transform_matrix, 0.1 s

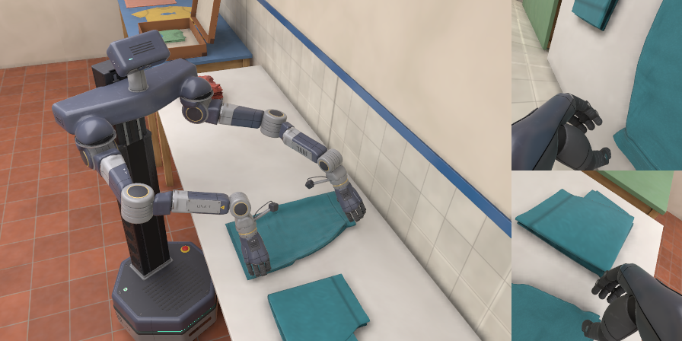R 630 8 84, -16 27 -95, 89 -38 -26, 41, tips 15 19 124, 21 75 125, 4 75 126, -13 75 122, -28 77 109. L 700 412 85, 1 50 -87, -86 45 24, 36, tips 15 -21 124, 21 -72 125, 4 -73 125, -12 -73 121, -27 -75 110. Base. Camera 1283 -710 1226, -54 57 -62, 71 70 1
right matrix: 0.429 0.890 -0.156 0.630 0.884 -0.379 0.274 0.008 0.185 -0.255 -0.949 0.084; gripper: 0.041; thumb: 0.015 0.019 0.124; index: 0.021 0.075 0.125; middle: 0.004 0.075 0.126; ring: -0.013 0.075 0.122; little: -0.028 0.077 0.109
left matrix: -0.511 -0.859 0.013 0.700 -0.743 0.449 0.496 0.412 -0.433 0.244 -0.868 0.085; gripper: 0.036; thumb: 0.015 -0.021 0.124; index: 0.021 -0.072 0.125; middle: 0.004 -0.073 0.125; ring: -0.012 -0.073 0.121; little: -0.027 -0.075 0.110
base: 0.000 0.000 0.000

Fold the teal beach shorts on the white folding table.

right matrix: 0.378 0.914 -0.145 0.625 0.912 -0.340 0.231 0.006 0.162 -0.220 -0.962 0.097; gripper: 0.042; thumb: 0.015 0.018 0.124; middle: 0.004 0.075 0.125
left matrix: -0.514 -0.857 0.043 0.693 -0.753 0.474 0.456 0.409 -0.411 0.202 -0.889 0.097; gripper: 0.038; thumb: 0.015 -0.020 0.124; index: 0.021 -0.074 0.125; ring: -0.012 -0.074 0.121; little: -0.028 -0.076 0.110
